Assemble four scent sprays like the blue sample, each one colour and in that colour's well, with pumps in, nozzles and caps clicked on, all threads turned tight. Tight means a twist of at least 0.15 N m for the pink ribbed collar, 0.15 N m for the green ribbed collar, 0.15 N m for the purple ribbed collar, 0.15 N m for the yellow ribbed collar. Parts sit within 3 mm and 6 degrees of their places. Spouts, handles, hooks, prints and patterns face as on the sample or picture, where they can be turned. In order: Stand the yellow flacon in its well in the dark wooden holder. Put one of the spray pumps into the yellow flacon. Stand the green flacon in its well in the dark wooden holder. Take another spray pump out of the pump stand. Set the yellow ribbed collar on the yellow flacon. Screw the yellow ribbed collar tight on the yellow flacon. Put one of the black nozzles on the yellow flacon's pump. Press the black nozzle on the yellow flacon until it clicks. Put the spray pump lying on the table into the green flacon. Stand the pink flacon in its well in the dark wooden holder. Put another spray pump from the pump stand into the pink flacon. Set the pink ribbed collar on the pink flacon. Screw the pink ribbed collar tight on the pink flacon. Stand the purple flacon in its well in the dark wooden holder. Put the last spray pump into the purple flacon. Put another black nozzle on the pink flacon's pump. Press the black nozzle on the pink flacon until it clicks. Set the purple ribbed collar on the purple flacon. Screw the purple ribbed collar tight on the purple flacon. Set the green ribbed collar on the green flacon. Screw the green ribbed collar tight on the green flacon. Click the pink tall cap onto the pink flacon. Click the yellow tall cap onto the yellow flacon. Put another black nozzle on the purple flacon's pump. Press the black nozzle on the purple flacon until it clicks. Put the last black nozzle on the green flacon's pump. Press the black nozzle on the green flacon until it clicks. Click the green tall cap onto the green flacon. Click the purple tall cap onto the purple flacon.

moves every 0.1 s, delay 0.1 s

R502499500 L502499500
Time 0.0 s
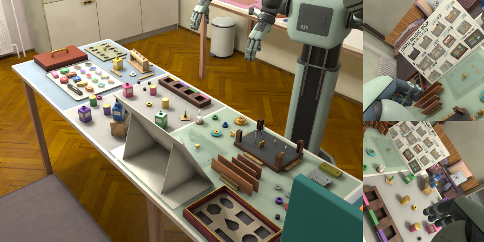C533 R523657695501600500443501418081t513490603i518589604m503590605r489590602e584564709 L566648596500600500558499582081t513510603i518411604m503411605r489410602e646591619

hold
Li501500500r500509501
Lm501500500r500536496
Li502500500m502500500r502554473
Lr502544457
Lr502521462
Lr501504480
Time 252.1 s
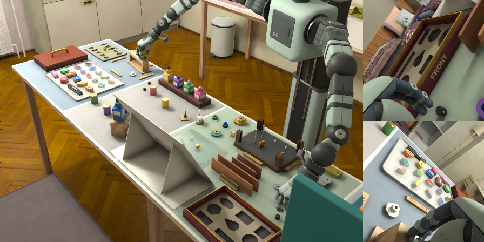C533 R449713728490599497404490473005t513529605i520544606m506548606r492534556e530621734 L579720471500600500590500543026t513480605i520442605m505441605r492466555e624631531

Rt501509498i499496499m500497498
Rt500507498
Rr500500498
hold
R500500501
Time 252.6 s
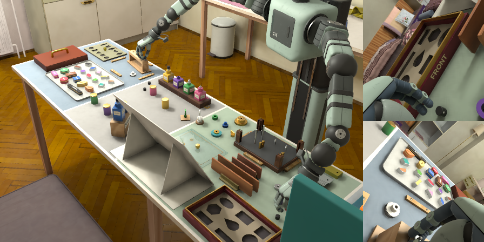C533 R449713728490599497404490473003t513530605i520543606m506549606r492534552e530621734 L579720471500600500590500543026t513480605i520442605m505441605r492466555e624631531

Rt501507498r500501498
hold
hold
R501496501
R501491501
R501484501
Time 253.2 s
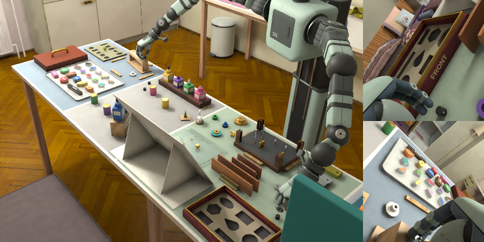C533 R449712729490600497404490473003t513530605i520543606m506549606r492535550e530621734 L579720471500600500590500543026t513480605i520442605m505441605r492466555e624631531

R501477500e505486503
R501471500e507482503
R502468501e507480502
R504468497e508478501
R507470493
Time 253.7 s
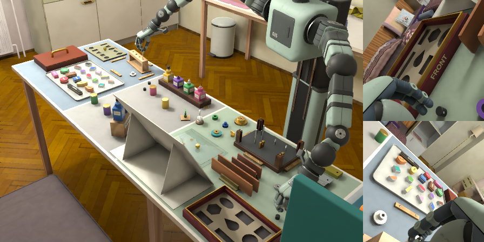C533 R449700729490599497404490473003t513530605i520543606m506549606r492535550e533612736 L579720471500600500590500543026t513480605i520442605m505441605r492466555e624631531

R513475486
R520479478501499500500
R528484470
R534487463500498500500
R536489460500498500500
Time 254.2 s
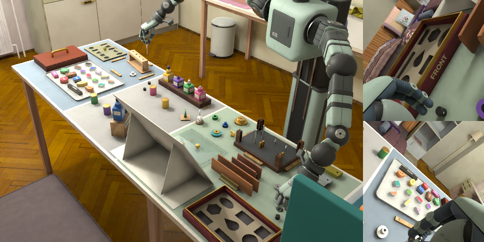C533 R457687718490599497405490472003t513530605i520543606m506549606r492535550e540597735 L579720471500600500590500543026t513480605i520442605m505441605r492466555e624631531

R537490460
R537491460500498500500i499498499m499495498e511480488
R536492460e509483487
R536496460500498500500
R536502461
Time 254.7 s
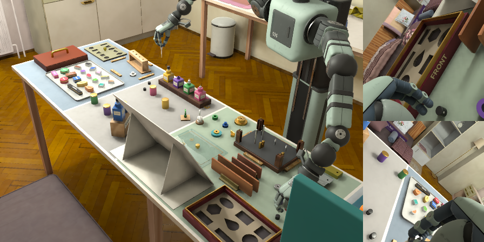C533 R477682696490599497406489469003t513530605i520543606m505549605r492535550e547584729 L579720471500600500590500543026t513480605i520442605m505441605r492466555e624631531

R533509463500498499500
R530516467
R523520475
R515520484499499500500
R508516492
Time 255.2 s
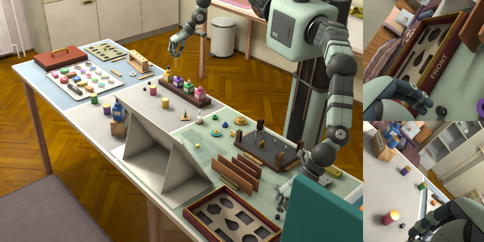C533 R494688677490599498406490466003t513530605i520543606m505548605r492535550e544582716 L579720470500600500590500543026t513480605i520442605m505441605r492466555e624631531

R504511498
R502506501
hold
hold
hold
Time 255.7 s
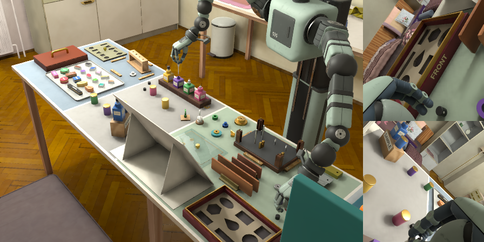C533 R496693674490599497407490466003t513530605i520543606m505548605r492535550e540585713 L579720471500600500590500543026t513480605i520442605m505441605r492466555e624631531

R500501501
R500503501501500500500
R500506501
R500510501501500499500
R500514501
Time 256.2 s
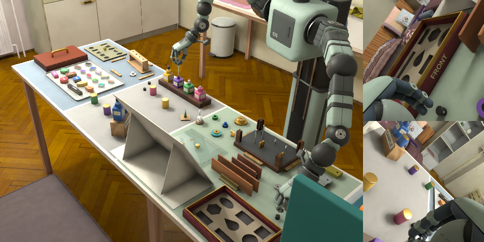C533 R496695674490600498407490466003t513530605i520543606m505548605r492535550e539586712 L579720470500600500590500543026t513480605i520442605m505441605r492466555e624631531

R501518501
R501521501
R500521502
R500519502
R501516501
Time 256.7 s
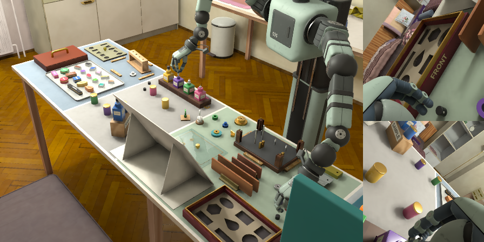C533 R496706674491600499407491466003t513530605i520543606m505548605r492535550e533594710 L579720470500600500590500543026t513480605i520442605m505441605r492466555e624631531

R501511501
R501506501
hold
hold
hold
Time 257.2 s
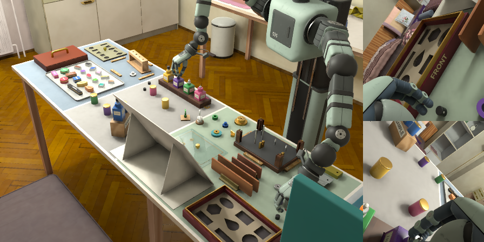C533 R496710674491600499407491466003t513530605i520543606m505548605r492535550e530598709 L579720470500600500590500543026t513480605i520442605m505441605r492466555e624631531

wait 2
R500499501t500503499i500499500m500498499
Rt500499500i500499500m500499500
Ri500501500m500501500
hold
Rt500499500i500502500m500501500
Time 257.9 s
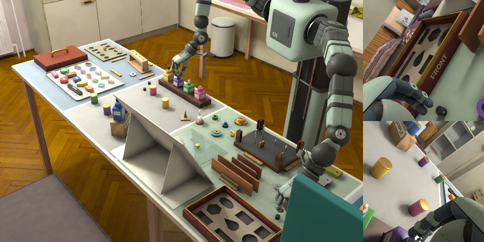C533 R496710674491600499407491466005t513528605i520544606m505549606r492535550e530598709 L579720470500600500590500543026t513480605i520442605m505441605r492466555e624631531

Ri500502500m500502500
Rt500495500i500506500m500505500
Rt500493500i500512500m500508500r500499503 L500499501
Ri500511500m500507500r500499504 L497502500
Rm500504500r500499504 L493506499
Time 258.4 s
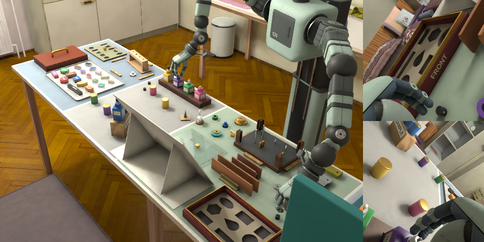C533 R496710674491600499407491466015t512524605i520550606m505554606r492535551e530598709 L579720470500600500590500543026t513480605i520442605m505441605r492466555e624631531

Rm500501500r500500503 L490512497499500499500
L489516497t500497500i500501500m500501500
L492515499t500494500i500505500m500505500
L497511500
L500505501t500495500i500505500m500505500
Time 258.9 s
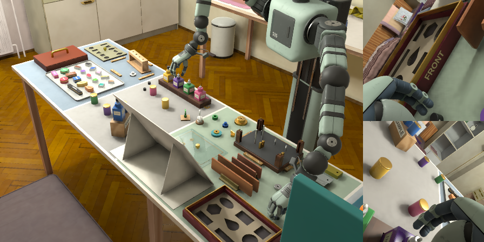C533 R496710674491600499407491466024t512521605i520557606m505558606r492534555e530598709 L574728469501600500590499543022t513478605i520443605m505443605r492466555e621643532

Lt500495500i500505500m500505500
Lt500495500i500505500m500505500
Lt500495500i500505500m500505500
Lt500500499i500501500m500505500
Lt500496498i500502499m500501499
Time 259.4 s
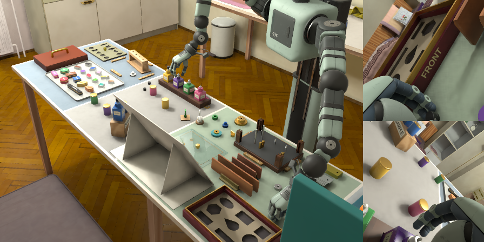C533 R496710674491600499407491466024t512521605i520557606m505558606r492534555e530598709 L574729468501600500590500543009t513472605i520450606m505450605r492466555e621646533

Lt501491497i499503498m500502498r500500498
Li499503499
Lr500500497
Lt500493498
R501499501 L500497502r500500498
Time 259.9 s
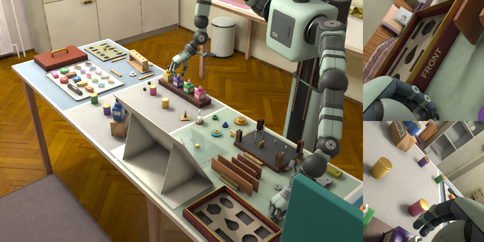C533 R496710674491600499407491466024t512521605i520557606m505558606r492534555e530598709 L574729468501600500590499543008t513471604i520450605m505450605r492466553e621646533

R501496501 L500492502r500500498
R500492502 L500486504
R500487503 L499477509
R500482504 L496468515t501494499r500499498
R496480511 L493463525500501500500
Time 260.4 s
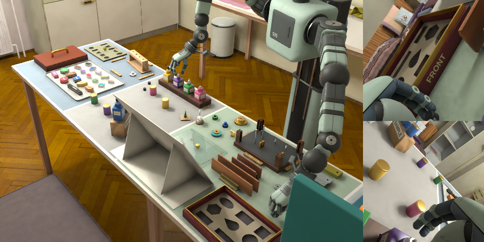C533 R496707674491600499407491465024t512521605i520557606m505558606r492534555e532595710 L573724470501600500590500544008t512470604i520450606m505450605r492466551e621637532

R492481521e513489524 L491464533500502500500
R487486532 L489469541500502500500
R482491540 L487475547501502500500
R479497546 L486483550501503500500
R479502548 L486491551501503500500
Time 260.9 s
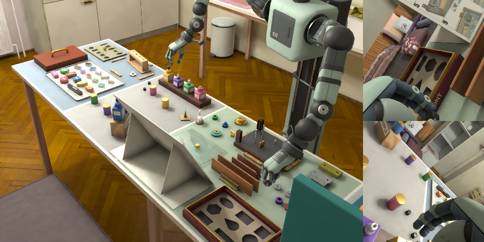C533 R490698687491600498407491466024t512521605i520557606m505558606r492534555e539590724 L568707488500600500591500541008t513471605i520450606m505450605r492465549e618609537

R479506548 L485495552501503499500
R479509548 L484497552e488482515
R481509543 L484497552500502500500e488485515
R485508536 L485497553500503500500e485486516
R490505525 L486497552501503500500e482488518
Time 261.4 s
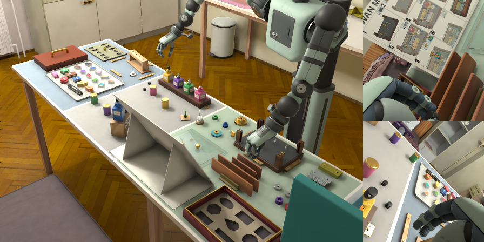C533 R478702712491600498407491465024t512521605i520557606m505558606r492534555e542598737 L559704517501600500593499537008t513471605i520450606m505450605r492465549e612596546

R495503516 L485497551501503500500
R498501507 L485498551501503500500
L485498552501503500500
L485497552500503500500
L485497551500502500500
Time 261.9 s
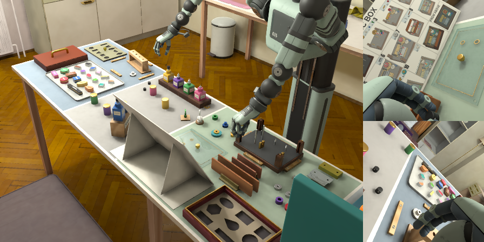C533 R475704721491600498407491465024t512521605i520557606m505558606r492534555e541601740 L551703546501600501595499531008t513471605i520450606m505450605r492465549e602590557

L485497551501502501500
L485497551501503501500
L485498552501503500500
L485498551500503500500
L486497551500503500500
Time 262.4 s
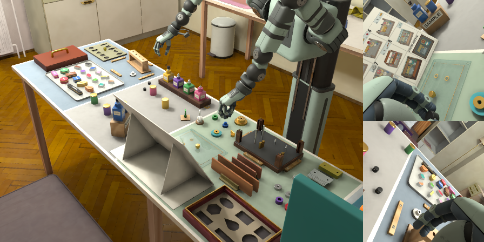C533 R475704721491600498407491466024t512521605i520557606m505558606r492534555e541601740 L542701574501600502596499527008t513471605i520450606m505450605r492465549e589587575

L486497551501502500500
L485497552501502500500e488502537
L485497551500503500500e490506524
L485498550500503500500e489511510
L486498550501502501500e487516504
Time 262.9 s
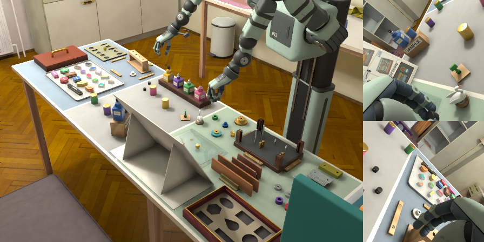C533 R475704721491600498407491466024t512521605i520557606m505558606r492534555e541601740 L533700603502600501598498521008t513471605i520450606m505450605r492465549e582587595

L485497551501502501500e486519505
L485497551500503500500e485523507
L486498550500503500500e483527509
L488500546e483529511
L490503537500502500500e486528511
